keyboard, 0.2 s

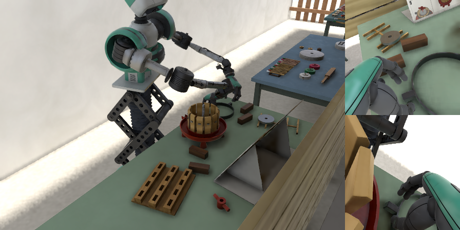R 184 882 1494, 0 100 5, -69 -3 72, 41, tips 15 19 125, 23 75 126, 6 75 125, -10 40 66, -21 39 60. L 328 881 1640, -26 92 -28, -69 3 72, 44, tips 15 -15 124, 24 -73 125, 6 -75 125, -10 -40 66, -21 -39 59. Base. Camera 1695, -2 52 86, 100 3 0

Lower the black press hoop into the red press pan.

R> f4 L> a1 f4 x5 thumb 1 -7 -1 index 0 1 -1 middle 0 1 -1
